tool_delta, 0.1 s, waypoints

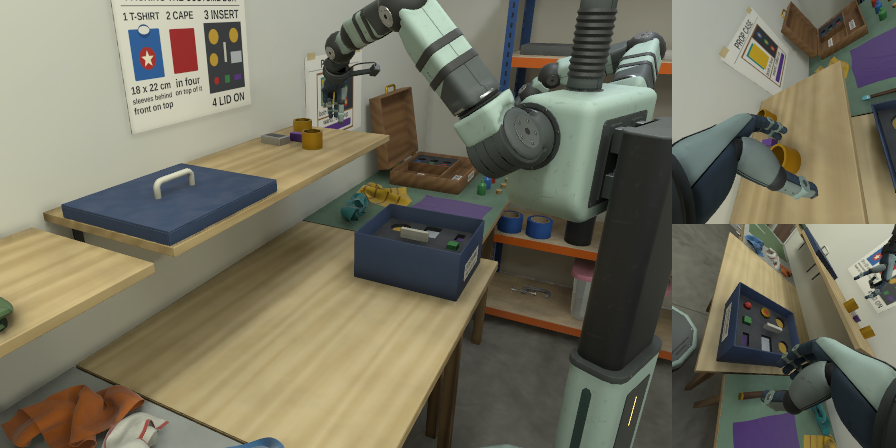R 465 411 1447, 0 100 0, -93 0 -36, 35, tips 12 15 104, 17 63 106, 3 63 105, -11 64 102. L 2 263 1337, 1 100 0, 22 -1 -97, 74, tips 13 4 105, 20 -82 105, 5 -82 105, -8 -34 55. Base. Camera 693, 0 39 92, 100 0 0

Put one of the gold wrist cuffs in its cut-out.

R500500500501500500500t500500500i500500500m500500500r500500500 L448454511500500502499t500500500i500500500m500500500r500500500 B500500500
